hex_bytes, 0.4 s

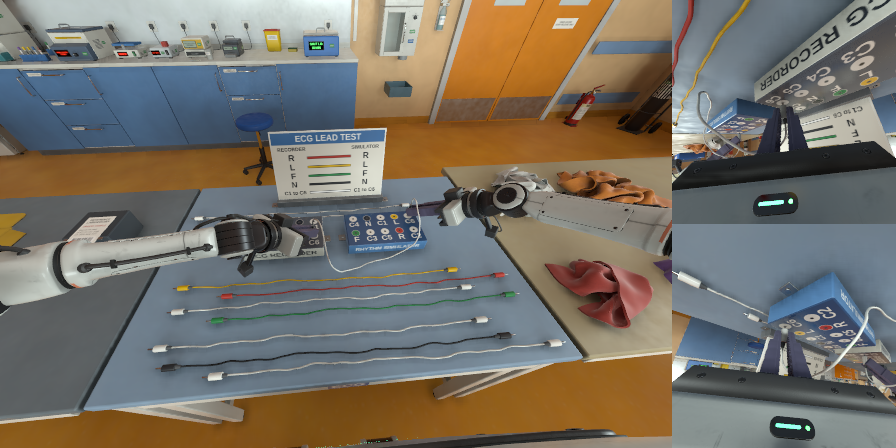R 236 465 512, -53 63 57, -73 0 -68, 11. L -70 466 426, 42 63 65, -84 0 55, 11. Base. Head -4 46. Camera 535, 0 72 70, 100 0 0

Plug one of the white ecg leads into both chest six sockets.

8917F786B817831802FFF8927F986F806842809FF5800800800800800
